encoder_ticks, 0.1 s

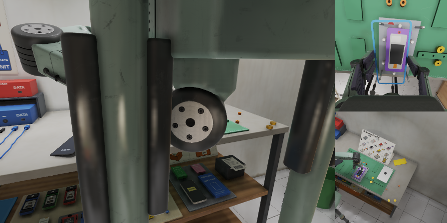R joints -57 106 71 120 67 99 107, 609 -42 118, 1 2 -100, 10 -99 -2, 74. Torso joints 591. Base. Camera -58 154 284, 90 -33 -28, -34 -94 1
1401,3250,2851,3411,2813,3174,3265,74,591,0,0,2048

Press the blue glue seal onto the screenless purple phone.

1418,3229,2890,3455,2843,3136,3267,71,593,0,0,2048
